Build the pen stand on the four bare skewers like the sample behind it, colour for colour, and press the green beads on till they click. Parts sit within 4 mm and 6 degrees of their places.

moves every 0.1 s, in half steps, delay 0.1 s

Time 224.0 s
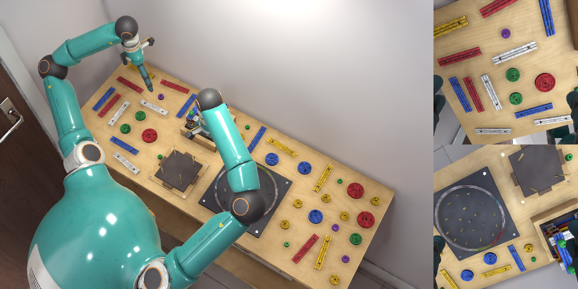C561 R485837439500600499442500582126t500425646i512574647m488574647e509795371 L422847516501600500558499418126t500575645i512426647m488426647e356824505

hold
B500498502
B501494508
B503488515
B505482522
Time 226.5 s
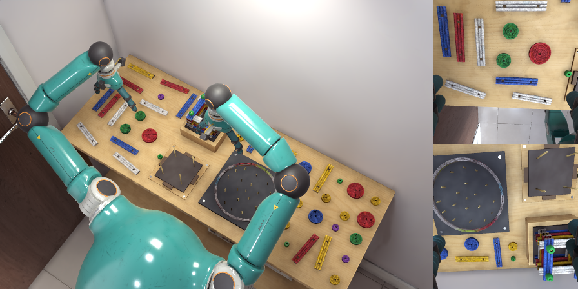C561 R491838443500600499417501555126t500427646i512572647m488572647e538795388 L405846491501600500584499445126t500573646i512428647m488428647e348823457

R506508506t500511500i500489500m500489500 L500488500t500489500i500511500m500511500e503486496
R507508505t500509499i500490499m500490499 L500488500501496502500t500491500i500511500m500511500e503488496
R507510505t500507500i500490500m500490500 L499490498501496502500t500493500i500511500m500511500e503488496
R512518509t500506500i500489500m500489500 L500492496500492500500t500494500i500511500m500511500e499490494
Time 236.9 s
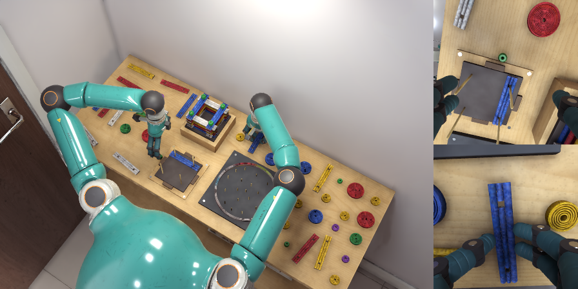C561 R525898476500600500415500553018t500481645i512516646m488517646e542832403 L434867463501600500523499597122t500570646i512432647m488432647e359816463

R498502501t500505499 L401506536499460503500
R498490501 L401510536501462502500t500501500
R497474499500498500500 L400514534501462502500
R492448489500492500500 L402516533501460502500
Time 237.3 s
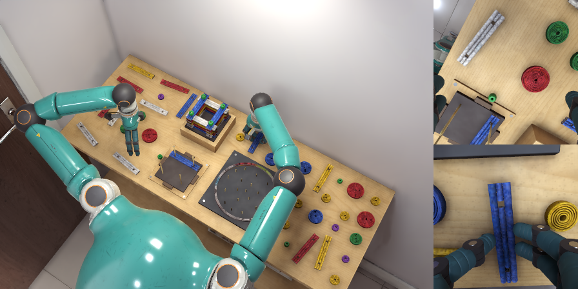C561 R525896476500600500415500553018t500481645i512516646m488517646e541831403 L414868469500600500497500600126t500574646i512427646m488427647e341823449

R480432476500482500500 L402518533501460502500e442532436
R466428462500468500500 L402520533501462502500e451534438
R451436447500458500500 L404522534500462500500e461524441
R439448438500452500500 L404524534501460502500e467518443
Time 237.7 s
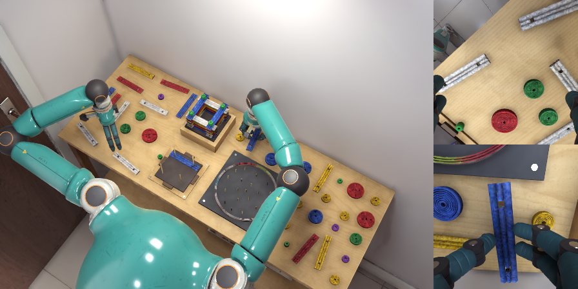C561 R519882469500600500407500536018t500481646i512516646m488517646e546822398 L392873477500600500467500594126t500574646i512427646m488427647e330829435

R432458437497450499500 L406526533501462502500e472518449
R424466439497452499500 L411530530501466502500
R419470444498452501500e495472491 L421532527501472502500
R418476445498450501500 L446528518501484502500
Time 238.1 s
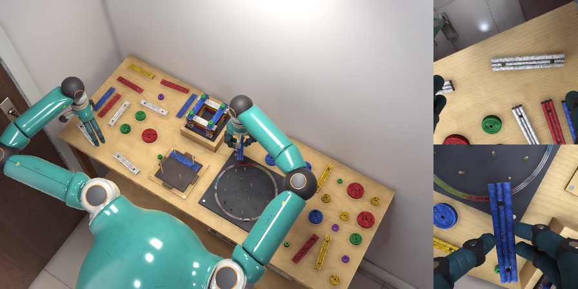C561 R502872454500600500400500495018t500481646i512516646m488517646e547815394 L370880484500600500441500581126t500574646i512427646m488427647e325832425

R415478448498450501500 L472522511503494501500
R412484452498452501500 L490514503500498500500
R410486456500452500500e467486518 L498504501
R405488458500452500500e458486523
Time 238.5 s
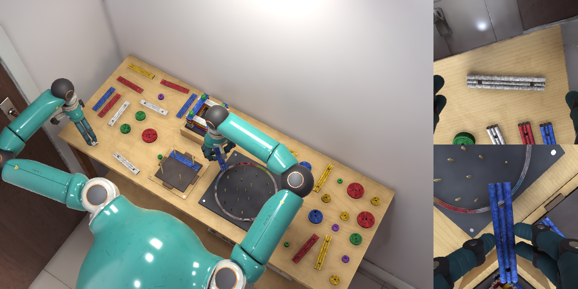C561 R485868444500600500407500463018t500481646i512516646m488517646e541812397 L366883485500600500438500579126t500574646i512427646m488427647e325832423

R402490462498452501500e449488528
R403492468498450501500e442494531
R403496473500452500500e436498533
R407502480500458500500e436496528
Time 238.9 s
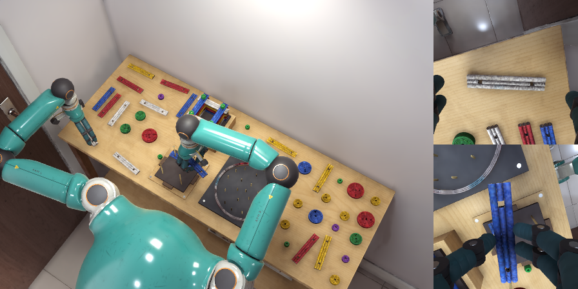C561 R464866436500600500428500431018t500481646i512516646m488517646e528810403 L366883485500600500438500579126t500574646i512427646m488427647e325832424

R417506486500466500500
R442512493500480500500
R469514497499492503500
R488510499499498503500 L500500500
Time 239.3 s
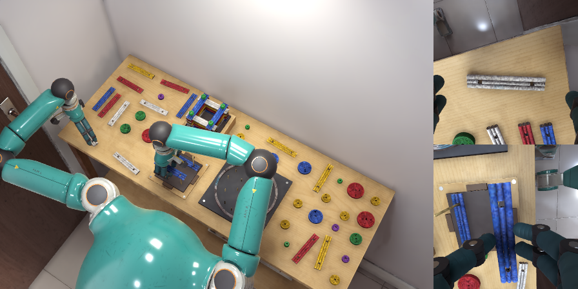C561 R448868432500600500444500417018t500481646i512516646m488517646e518811407 L366883485500600500438500579126t500574646i512427646m488427647e325832424

hold
hold
hold
R502504508 L502508504
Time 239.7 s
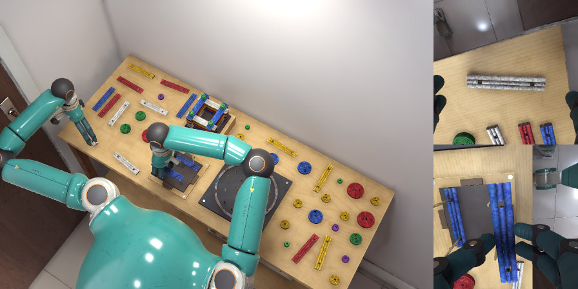C561 R447869433500600500444500417018t500481646i512516646m488517646e518811407 L366883485500600500438500579126t500574646i512427646m488427647e325832424

R503508514 L506518506
R504510516502502499500 L508536507
R504510516502504499500 L507550508
R505510513 L504548503e499508503
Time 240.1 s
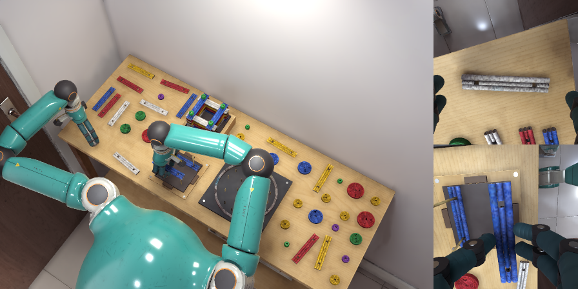C561 R448871436500600500443500418018t500481646i512516646m488517646e518813408 L368892487500600499438500579126t500574646i512427646m488427647e325831425

R503508510 L500538500e498510501
R501508506 L500524500502500499500e499502498
R501510502 L500514500
R500514500 L500508500
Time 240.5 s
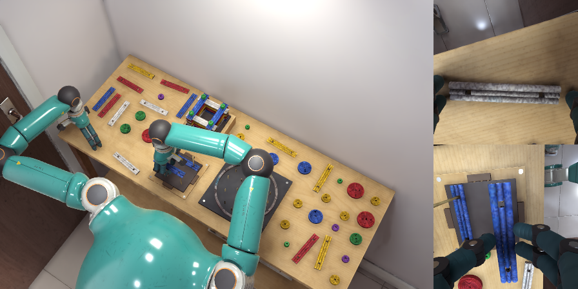C561 R449873437500600501443501418018t500481646i512516646m488517646e518814409 L368896487500600500438500579126t500574646i512427646m488427647e325832425

R500518500
R500532500 Lt500499500m500501500
R500548500
R501566502e499528510 Li500501500
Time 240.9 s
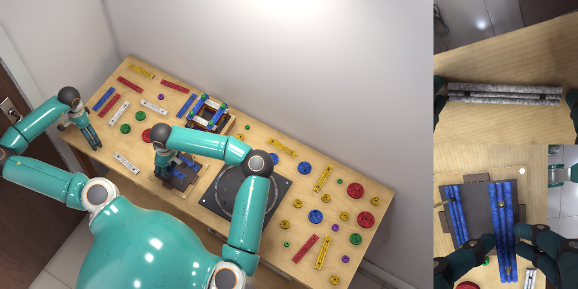C561 R449882437500600500443500418018t500481646i512516646m488517646e518818410 L368896487500600500438500579126t500574645i512427646m488427646e325832425

R501576502 Lt500499500
R500562500
R500538500
R500516500 Li500501501m500502501
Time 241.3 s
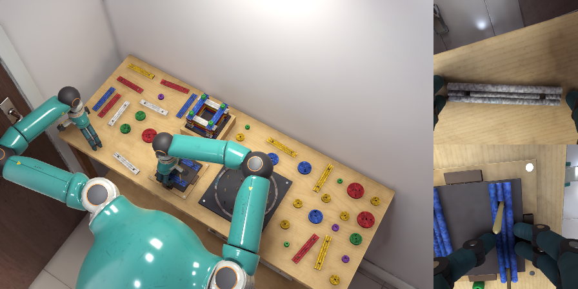C561 R449893437500600500443500418018t500481646i512516646m488517646e518824412 L368896487500600500438500579126t500574645i512427646m488427646e325832425

R500504500
hold
hold
R500498500t500503499i500498500m500498500 Lt500494500i500505500m500506500
R500494500t500501500i500499500m500499500
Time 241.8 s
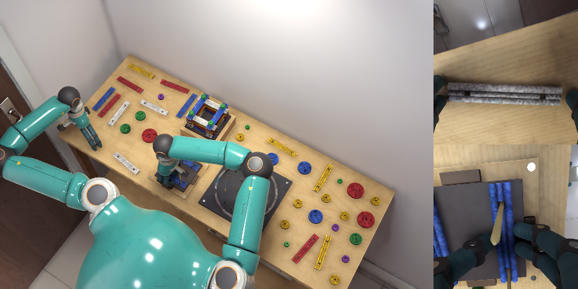C561 R449893437500600500443500418018t500481646i512516646m488517646e518824412 L368896487500600500438500579126t500573645i512428647m488428646e325832425

R500486500t500498500i500501500m500501500 Lt500495500i500505500m500505500
R502476499t500497500i500503500m500503500 Lt500496500i500505500m500506500
R513464486500506500500t500496500i500504500m500504500 Lt500496501i500506501m500507501
R529456470500514500500t500496500i500506500m500505500 Lt500496501i500506501m500507501
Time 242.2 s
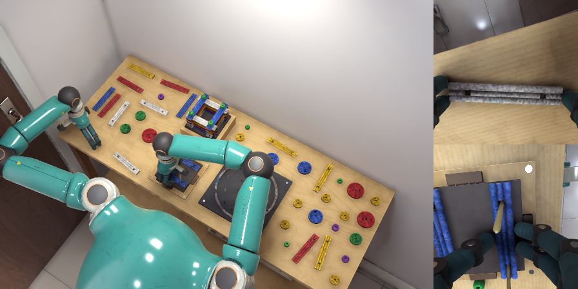C561 R450888436500600501441501419024t500478646i512519647m488520647e520822410 L368896487500600500438500579118t500568645i512432646m488433646e325832425

R549458453498530501500e557462467 Lt500500501i500506501m500502501
R565464440498546501500e569458456 Li500506501
R574472435500558500500i500502500e574464448 Lt500499501i500502501m500503501
R577478436500564500500m500501500e575468441 L500500500t500494501i500503501m500505501
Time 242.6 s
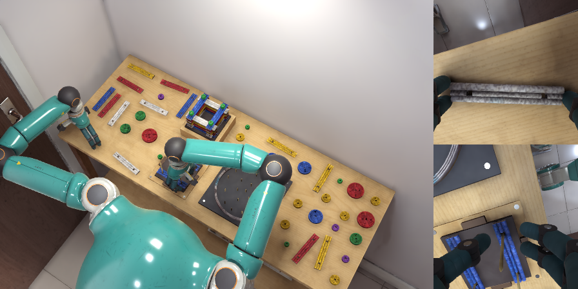C561 R463880424500600501419500442031t500475646i512523647m488523647e535813401 L368896487501600500438500579118t500569645i512434646m488434646e325832425

R579480439498566501500e571470434 L500490500t500490502i500506502m500508502
R579482439497566499500e571476430 L504478498t500489503i500508502m500509502
R581484440497566499500e569480422 L520468491501504502500t500490502
R583486444498566501500e568482411 L540466481500510500500
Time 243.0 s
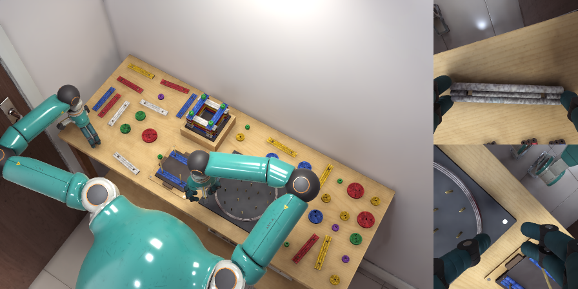C561 R481876411500600501401500488031t500475646i512524647m488524647e551808385 L369892486500600501439500579115t500567646i512435647m488435647e325832425

R584488445498566501500e565486401 L565462469500524500500
R584490445500566500500 L584462461500538500500
R585490447500566500500 L592464459498544501500
R588490448497566499500 L593464458498546501500
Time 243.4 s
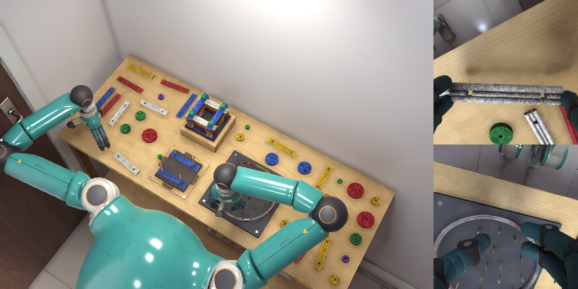C561 R503873397500600501410499544031t500475646i512524647m488524647e565806362 L389883477499600501465499594115t500567646i512435647m488435647e328830432

R590492451497566499500 L594466456499546498500
R588494452500564500500e528516376 L594468456499546498500
R589494454500564500500 L594470456498546501500
R592494455500566500500 L597472457498546501500
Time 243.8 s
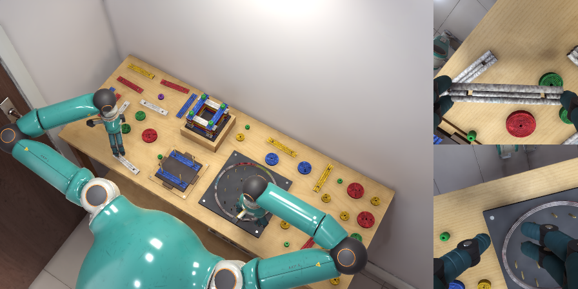C561 R522872387500600501443499582031t500475646i512524647m488524647e573811335 L410876468499600501500499600115t500567646i512435647m488435647e337825446

R593498457498566501500 L597472457499546498500
R593500458498566501500 L596472455499546498500
R595502462499566498500 L596474455499546498500e589462559
R596504464499564498500 L595478457497546499500e596456551
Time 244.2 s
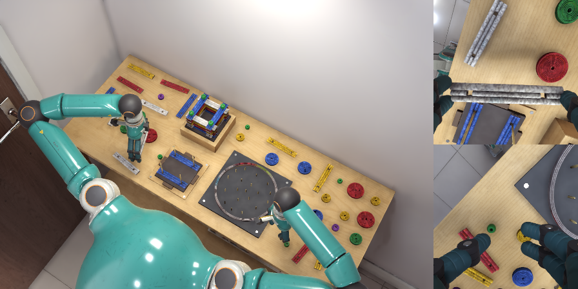C561 R543872379499600500490500600031t500475646i512524647m488524647e572819311 L432870458499600501535499594115t500567646i512435647m488435647e355817461

R595506465499564498500 L592482459497542499500e597458541
R594512467499564498500 L584490461499534498500
R589522472500554500500 L558500473500522500500
R579530478502542499500 L533508485500510500500
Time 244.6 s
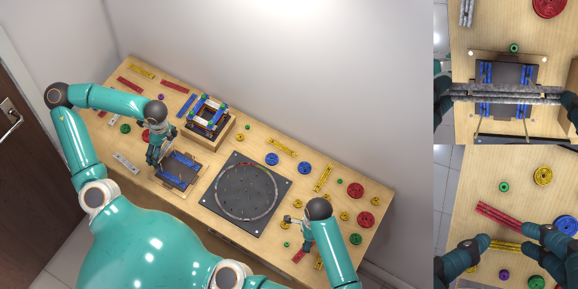C561 R564876372499600500534500594031t500475646i512524647m488524647e567823298 L447868451499600500555500583115t500567646i512435647m488435647e374810468

R550530487501526497500 L515508494
R522526495499512498500
R509516500 L498500501499500498500
L498500501
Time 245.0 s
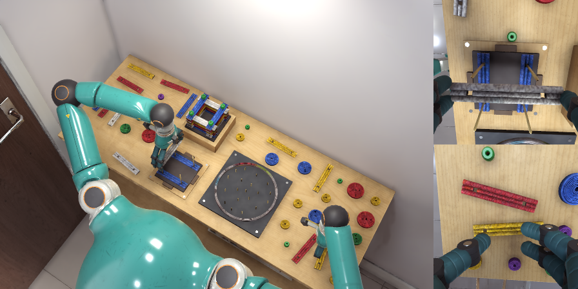C561 R569880371500600500542500591031t500475646i512524647m488524647e566824296 L449869451500600500555500583115t500567646i512435647m488435647e376810469

hold
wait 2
R498500501
hold
hold
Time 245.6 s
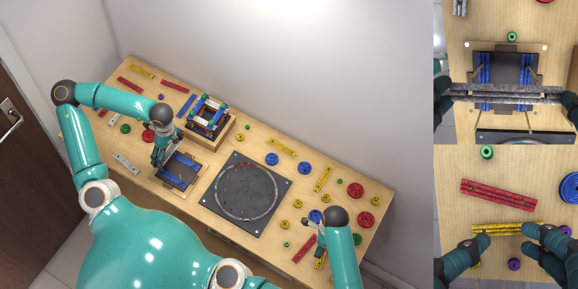C561 R569880371500600500542500591031t500475646i512524647m488524647e566824296 L448869451500600500555500583115t500567646i512435647m488435647e376810469

hold
L494504501
L488506504
L487506505
L491504505
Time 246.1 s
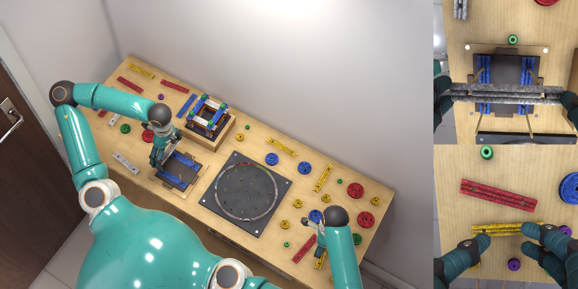C561 R569880371500600500542500591031t500475646i512524647m488524647e566824296 L446870451500600500555500583115t500567646i512435647m488435647e374811469

L495508503
L498512501
L500514500
L500518500
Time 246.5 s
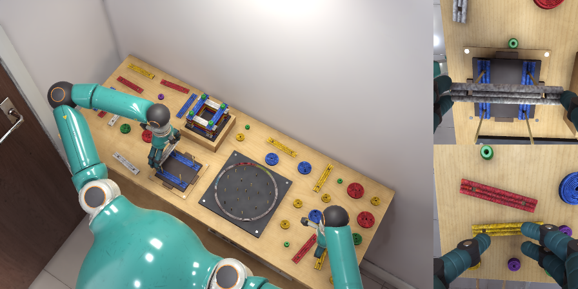C561 R569880371500600500542500591031t500475646i512524647m488524647e566824296 L446872452500600500555500583115t500567646i512435647m488435647e373812469

L499528498
L500542500
L500560500
L499568498e509516509
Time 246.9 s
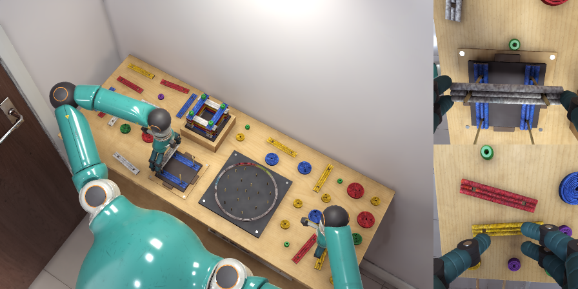C561 R569880371500600500542500591031t500475646i512524647m488524647e566824296 L446882452500600500555500583115t500567646i512435647m488435647e374815471

L499554498
R500498500 L500532500
L500516500
hold
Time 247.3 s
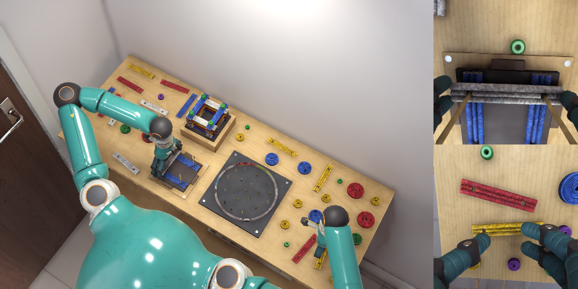C561 R569880371500600500542500591031t500475646i512524647m488524647e566824296 L446890452500600500555500583115t500567646i512435647m488435647e376817472

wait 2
L500498500t500495501i500504501m500504501
L500496500t500501500i500500501m500500501
L500488500t500501500i500498500m500498500
L499478503t500503500i500497500m500497500
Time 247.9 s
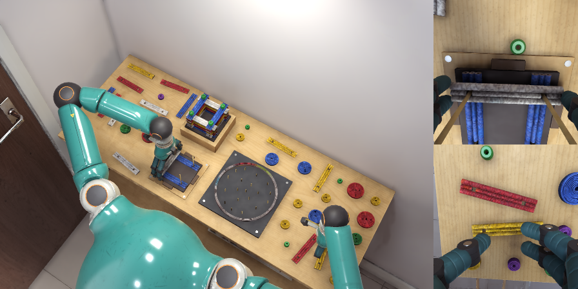C561 R569880371500600500542500591031t500475646i512524647m488524647e566824296 L446889451500600500555500583118t500569645i512434647m488434647e375817471

L489476513t500503500i500496500m500497500
L475478529t500505500i500495500m500494500
L454482550t500503500
L439486567500498500500
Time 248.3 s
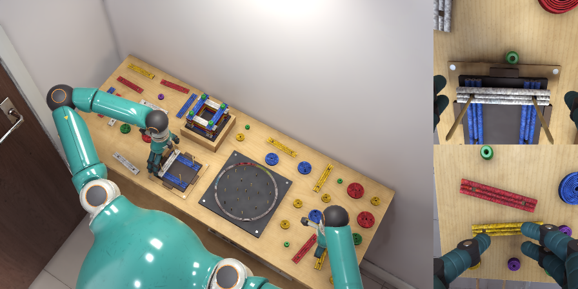C561 R569880371500600500542500591031t500475646i512524647m488524647e566824296 L438884460500600500555500583126t500574645i512428647m488427647e367817468

L433492577
L429496579
L427498580501498502500
L427500580
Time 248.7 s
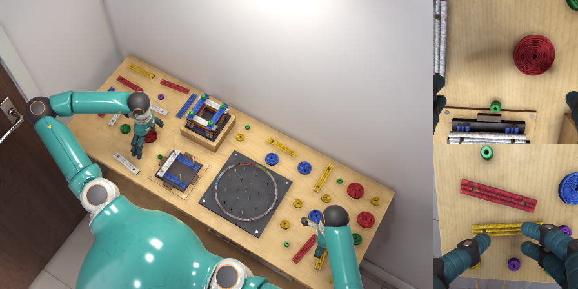C561 R569880371500600500542500591031t500475646i512524647m488524647e566824296 L422883477500600500554500584126t500574645i512428647m488427647e351822459

L430500581502498499500
L430500581502496499500
L427500580
L429500579501498502500
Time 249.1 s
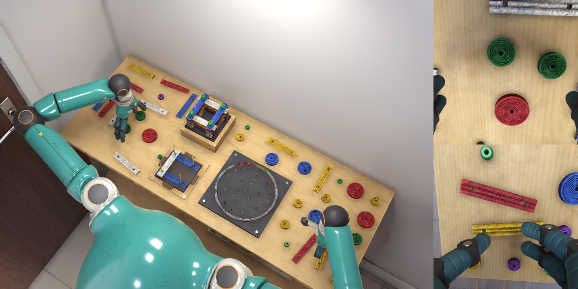C561 R569880371500600500542500591031t500475646i512524647m488524647e566824296 L408883493501600500552500585126t500574645i512428647m488427647e344824453

L435500576
L440502569501498502500
L456502549
L473500530
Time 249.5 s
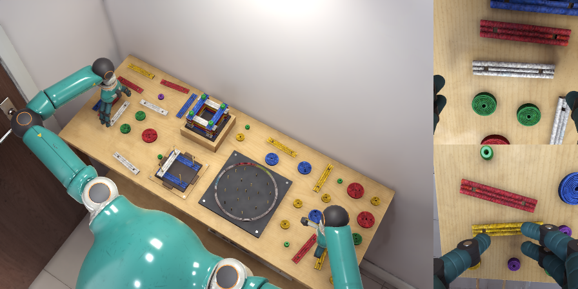C561 R569880371500600500542500591031t500475646i512524647m488524647e566824296 L395883507500600500551500586126t500574645i512428647m488427647e343824453

L487500514
hold
hold
hold
L507508501
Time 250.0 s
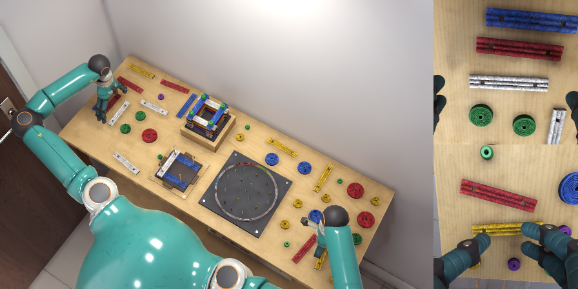C561 R569880371500600500542500591031t500475646i512524647m488524647e566824296 L393883509500600500551500586126t500574645i512428647m488427647e343824453

L512518501
L512536501500502500500
L511548499
L506546499
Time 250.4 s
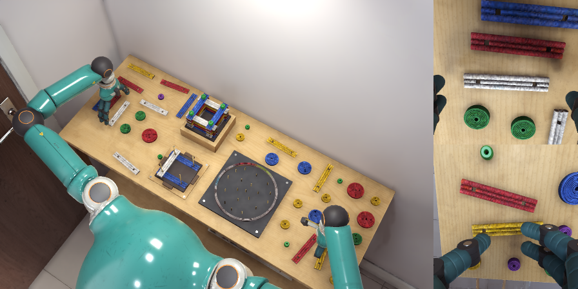C561 R569880371500600500542500591031t500475646i512524647m488524647e566824296 L396889509500600500552500586126t500574645i512428647m488427647e345825455

L502538499
L500526500
L500514500
L500506500
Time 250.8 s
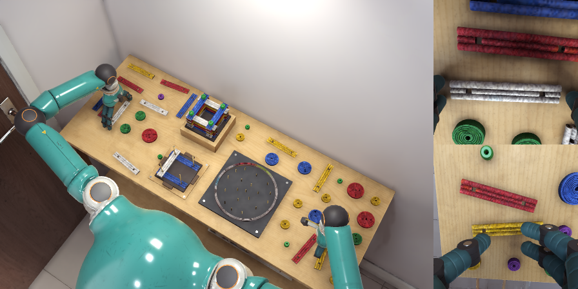C561 R569880371500600500542500591031t500475646i512524647m488524647e566824296 L396896509500600500552500586126t500574645i512428647m488427647e345825455

hold
Lm500501500
Lt500499501
Lt500495501i500504500m500504500
Lt500494500m500506500
L498504501i500505500
Lt500495500i500505500m500505500
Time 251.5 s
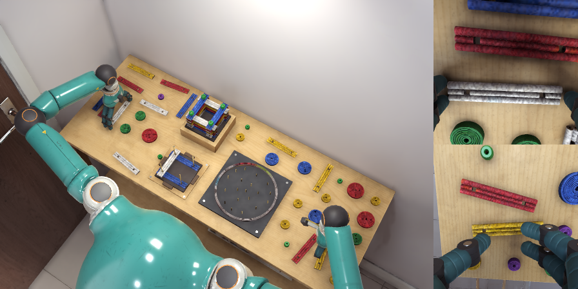C561 R569880371500600500542500591031t500475646i512524647m488524647e566824296 L396896509500600501552500585123t500571645i512431647m488431646e345825455

Lt500495500i500505500m500506500
Lt500495501i500506501m500507501
Lt500495501i500506501m500507501
Lt500500501m500502501
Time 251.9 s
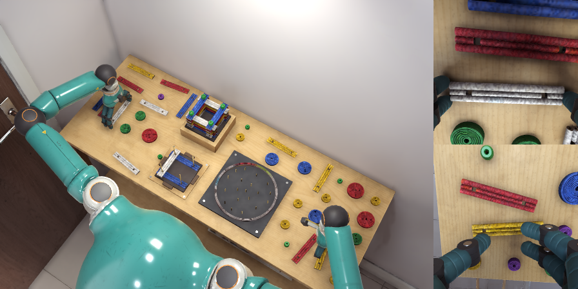C561 R569880371500600500542500591031t500475646i512524647m488524647e566824296 L396896509500600500552500586117t500569645i512434646m488435646e345825455

L498504501i500506501
Lt500496502i500503501m500504501
L498502501t500491502i500504501m500507501
L498490501t500487503i500507502m500510502
L501478497
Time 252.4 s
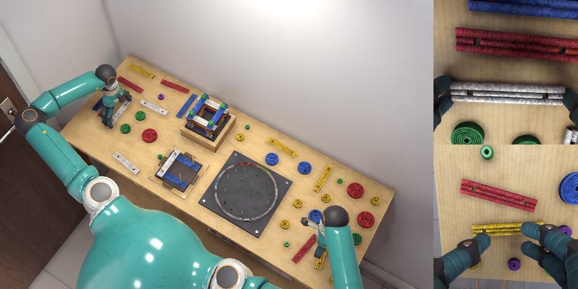C561 R569880371500600500542500591031t500475646i512524647m488524647e566824296 L396895509500600500552500586115t500568645i512435647m488436646e345825455

L516468484i500508502
R500500500 L534462466
L551458447500502500500m500509502
L565456435
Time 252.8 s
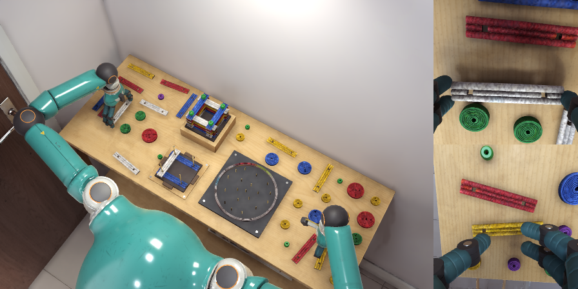C561 R569880371500600500542500591031t500475646i512524647m488524647e567824296 L401888504500600500552500585115t500568646i512436647m488436646e345824454

L571458430
L572460427
L574462426
L574462426499502498500
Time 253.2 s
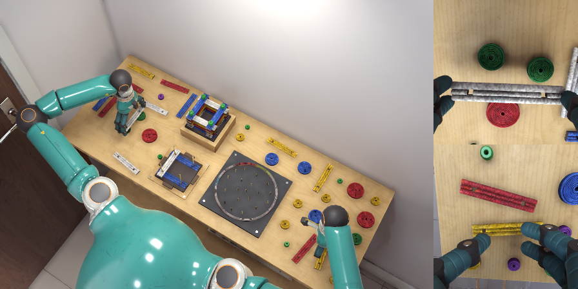C561 R569880371500600500542500591031t500475646i512524647m488524647e567824296 L419878486500600501553499585115t500568646i512436647m488436647e349823458

L573464424e545482528
L574466426e555476530
L574468426
L574470423498502501500
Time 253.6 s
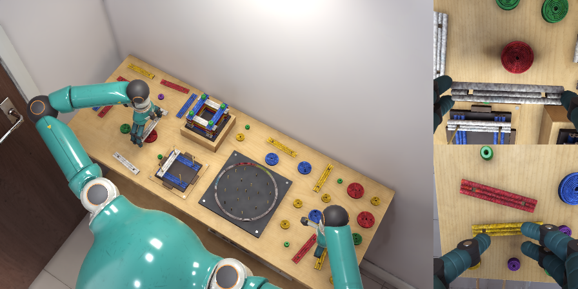C561 R569880371500600500542500591031t500475646i512524647m488524647e567825296 L433871472500600501553499585115t500568646i512436647m488436647e361818465

L574472423
L575476425
L577480424e592466518
L577486424499502498500
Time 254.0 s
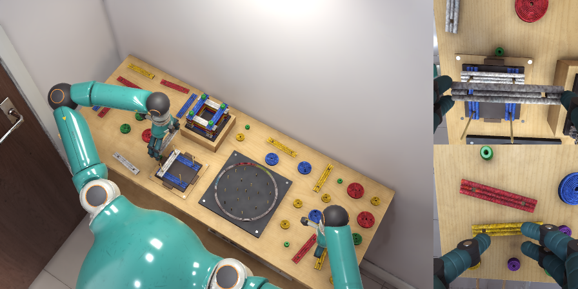C561 R569880371500600500542500591031t500475646i512524647m488524647e567825296 L452865453499600501554500584115t500568646i512436647m488436647e380812471

L570498428
L560512438
L536522462
L516526484
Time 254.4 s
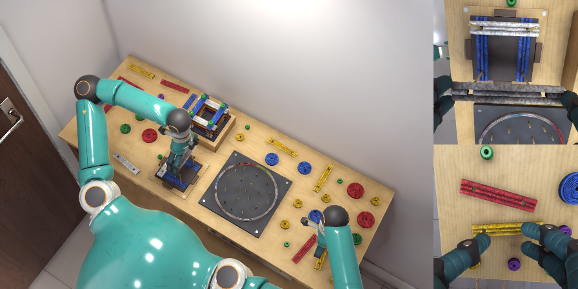C561 R569880371500600500542500591031t500475646i512524647m488524647e567824296 L464866440500600501555500584115t500568646i512436647m488436647e398809473

L504518495
hold
L500500500
hold
L498500501
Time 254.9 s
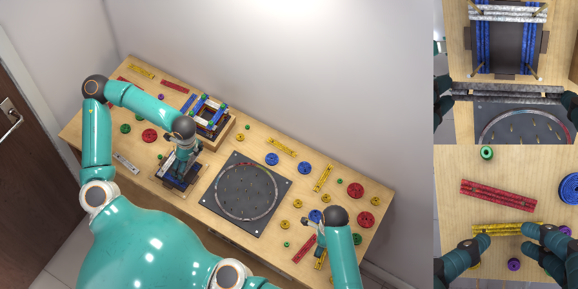C561 R569880371500600500542500591031t500475646i512524647m488524647e567824296 L466869439500600500555500584115t500568646i512436647m488436647e399810473

L493504504
L487506505
L486506503
L490506503
